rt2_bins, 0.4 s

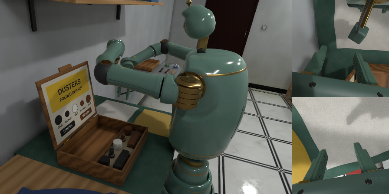R 519 -145 108, 3 8 -100, 100 -7 2, 52. L 566 -35 258, 33 -20 -92, -91 19 -36, 52. Base. Camera -28 924 688, 31 -85 -43, -92 -39 10

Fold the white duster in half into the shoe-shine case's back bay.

0 161 77 126 117 132 155 134 121 140 66 145 168 161 135 128 128 128
